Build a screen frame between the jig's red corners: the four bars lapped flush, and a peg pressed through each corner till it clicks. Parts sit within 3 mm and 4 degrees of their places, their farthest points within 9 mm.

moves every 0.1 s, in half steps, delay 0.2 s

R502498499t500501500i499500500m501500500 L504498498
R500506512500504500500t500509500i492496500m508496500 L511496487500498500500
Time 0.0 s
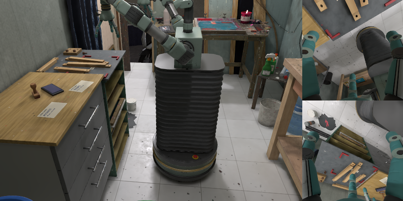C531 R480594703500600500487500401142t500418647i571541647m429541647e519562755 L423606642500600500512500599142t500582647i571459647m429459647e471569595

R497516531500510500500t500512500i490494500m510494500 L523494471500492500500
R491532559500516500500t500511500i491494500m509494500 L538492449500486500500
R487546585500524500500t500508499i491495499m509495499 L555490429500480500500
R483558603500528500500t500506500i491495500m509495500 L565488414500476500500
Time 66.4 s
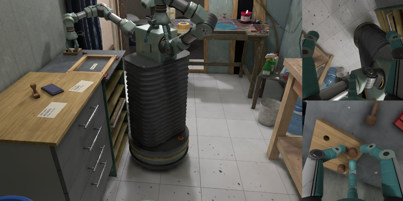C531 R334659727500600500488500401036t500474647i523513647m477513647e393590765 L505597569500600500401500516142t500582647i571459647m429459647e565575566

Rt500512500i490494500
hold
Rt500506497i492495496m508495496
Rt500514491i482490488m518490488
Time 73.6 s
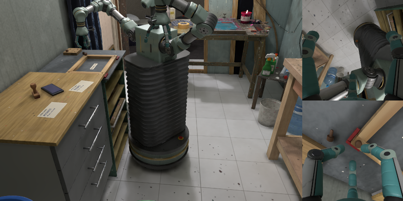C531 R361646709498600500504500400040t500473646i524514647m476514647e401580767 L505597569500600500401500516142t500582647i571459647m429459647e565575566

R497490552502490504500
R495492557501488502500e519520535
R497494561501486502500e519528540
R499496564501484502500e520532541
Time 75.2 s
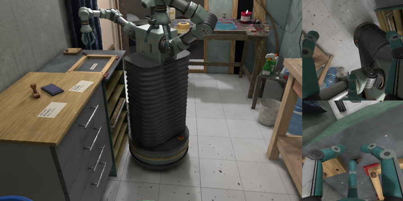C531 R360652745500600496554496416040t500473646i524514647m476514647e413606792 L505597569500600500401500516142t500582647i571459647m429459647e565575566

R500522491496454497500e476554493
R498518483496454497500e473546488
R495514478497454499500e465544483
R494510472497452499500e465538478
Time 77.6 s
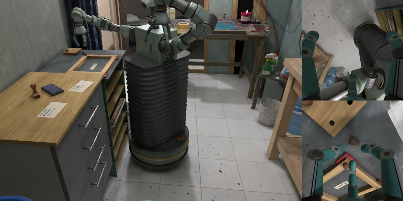C531 R353648725500600500598500518040t500473646i524514647m476514647e391621775 L505597569500600500401500516142t500582647i571459647m429459647e565575566

R503514501
R503536501500498500500
R503562501
R503576501
R504572503
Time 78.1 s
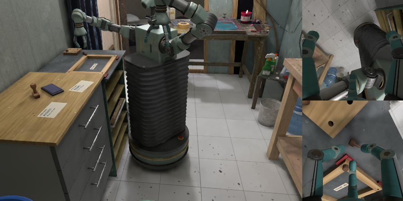C531 R353652725500600500598500518040t500473646i524514647m476514647e392622776 L505597569500600500401500516142t500582647i571459647m429459647e565575566

R503556501
R503532501
hold
hold
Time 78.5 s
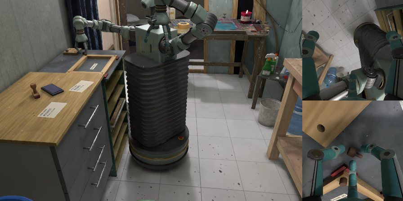C531 R353664725500600500598500518040t500473646i524514647m476514647e394625779 L505597569500600500401500516142t500582647i571459647m429459647e565575566

Rt500504500i496497500m503498500
Rt500512500i489493500m510494500
Ri489493500m510494500
Rt500510500i492496499m510494500
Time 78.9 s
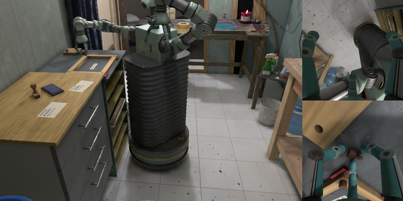C531 R353665725500600500598500518036t500475646i523513647m477513647e394626779 L505597569500600500401500516142t500582647i571459647m429459647e565575566

Rt500503499i494497497m505497498
Rt500505497i492496496m507496496
hold
Ri495496497
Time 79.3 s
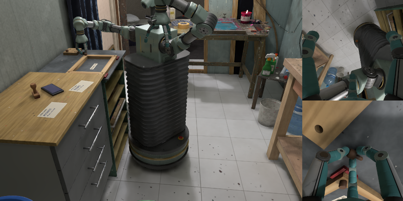C531 R353665725500600500598500518019t500483647i515509647m484509647e394626779 L505597569500600500401500516142t500582647i571459647m429459647e565575566

Ri496498498
hold
hold
R498484492500510500500
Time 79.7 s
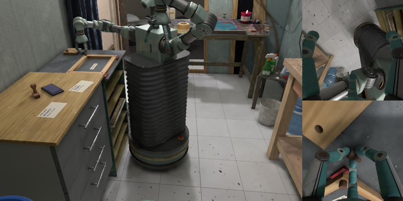C531 R353665725500600500598500518017t500484646i514507646m485509646e394626779 L505597569500600500401500516142t500582647i571459647m429459647e565575566

R493470483500524500500
R483468466500548500500m505495496
R477474449500568500500
R471486438500582500500
R469492435500588500500e457494439 Le497500499
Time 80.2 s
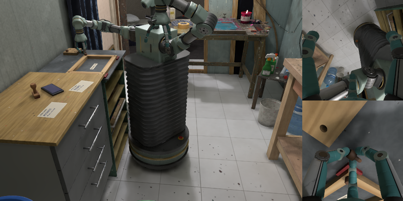C531 R352662723500600500600500505017t500484646i514507646m485509646e392625776 L505597569500600500401500516142t500582647i571459647m429459647e565575566

R469496435500590500500e463488441
R469496435500590500500e465482440
R469498435500590500500e465488437
R469498435500590500500e466492434
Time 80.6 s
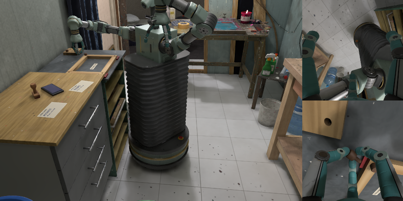C531 R346661712501600500590500456017t500484646i513507646m484509646e385625766 L505597569500600500401500516142t500582647i571459647m429459647e565575566

R469504435501590502500e468494433
R471510438501586502500e472498436
R477522453501568502500
R485530469498546501500i497499499m505495498
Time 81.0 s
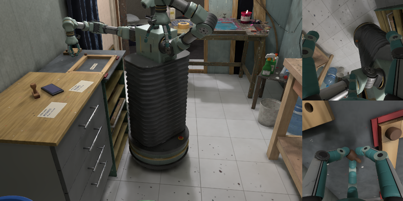C531 R340661700501600500553500415017t500484646i513507646m484509646e379623755 L505597569500600500401500516142t500582647i571459647m429459647e565575566

R495524487498524501500
hold
hold
R501498502
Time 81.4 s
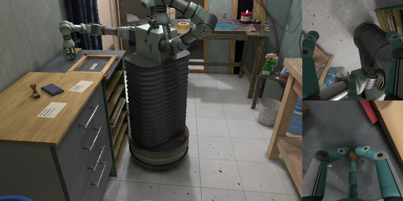C531 R337665693500600500523500403017t500484646i513507646m484509646e376625749 L505597569500600500401500516142t500582647i571459647m429459647e565575566

hold
Rt500503499i498499499m504496498
Rt500501500i499500500m501499500
Rt500499500i501500500m499500500
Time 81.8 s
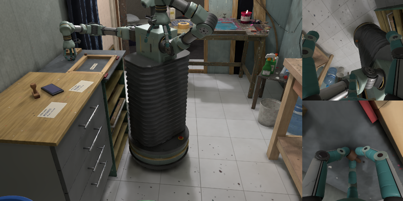C531 R337666693500600500522500402017t500484646i513508646m484509646e376625749 L505597569500600500401500516142t500582647i571459647m429459647e565575566

Rt500498500i502501500m498501500
Rt500497500i503502500m497502500
Rt500496500i504503500m496502500
Rt500490500i508505500m492505500
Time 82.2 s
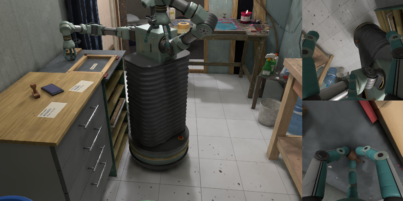C531 R337666693500600500522500402019t500483646i514508646m483509646e376625749 L505597569500600500401500516142t500582647i571459647m429459647e565575566

Rt500489500m491506500
Rt500490501m492505501
Rt500496501m494504501
R503494501t500500501i502501501m499501501
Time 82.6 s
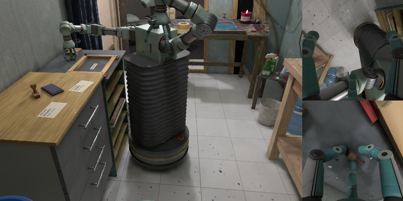C531 R337666693500600500522500402035t500474646i521512646m477513646e376625749 L505597569500600500401500516142t500582647i571459647m429459647e565575566

R503476501500496500500t500502499i497498499m503498499
R501452502496488500500t500506498i493496498m508495498
R501434502489468501500
R502432504481448503500t500501501i502501501m501500501
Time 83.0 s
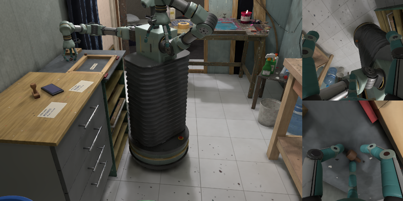C531 R337665693500600500523500403041t500471647i523513646m473515647e376624749 L505597569500600500401500516142t500582647i571459647m429459647e565575566

R502446504478432505500t500500501i502501501m500500501
R502462504475426509500t500498501i505503501m498501501
R502478504474426512500i503502501
R502488504475426516500
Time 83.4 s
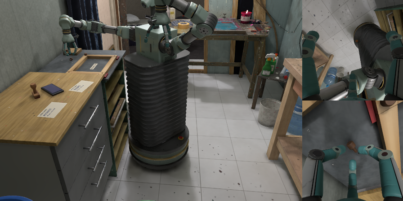C531 R337654693500600491547492412033t500474646i520511646m478513646e377620751 L505597569500600500401500516142t500582647i571459647m429459647e565575566

R502494504476426518500
R502496504475426521500
R502498504474428523500
R502498504476428527500
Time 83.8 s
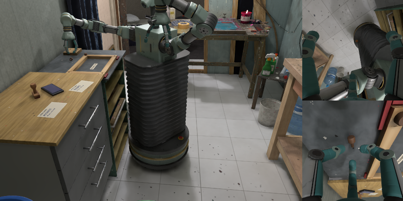C531 R337652693499597476582486444036t500473646i523513647m477513646e380621757 L505597569500600500401500516142t500582647i571459647m429459647e565575566

R502498504475430530500
R502498504476430531500
R502498504475432534500
R502498504475434537500
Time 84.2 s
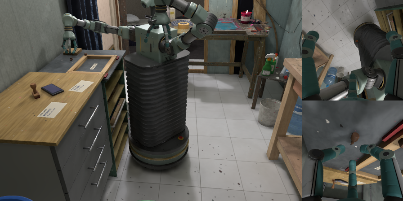C531 R337652693499592461599495486036t500473646i523513647m477513646e383624763 L505597569500600500401500516142t500582647i571459647m429459647e565575566

R502498504475436541500
R503498505476438543500
R502498504477438545500
R502500504476440547500
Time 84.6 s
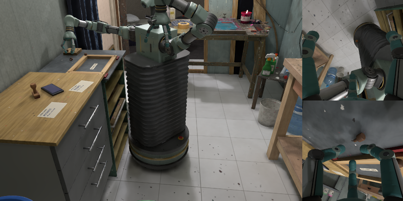C531 R337652693499585447595517526036t500473646i523513647m477513646e386626769 L505597569500600500401500516142t500582647i571459647m429459647e565575566

R502500504475442550500
R502500504476444552500
R502500504477446554500
R501502502476448556500
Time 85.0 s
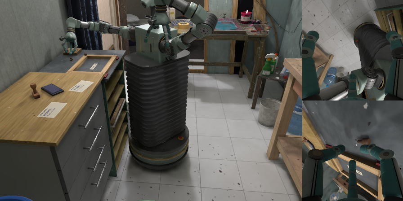C531 R337652693498575434571547552036t500473646i523513647m477513646e390627774 L505597569500600500401500516142t500582647i571459647m429459647e565575566

R502508504476450556500
R502514504478454555500
R502520504482464546500
R501524502488474536500
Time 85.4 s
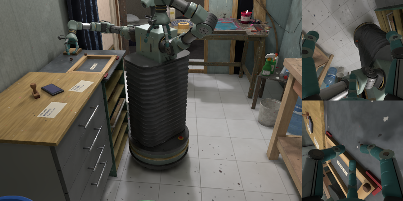C531 R336652693498564423532573560036t500473646i523513647m477513646e394628779 L505597569500600500401500516142t500582647i571459647m429459647e565575566

R501518502494486522500
hold
R503500501
hold
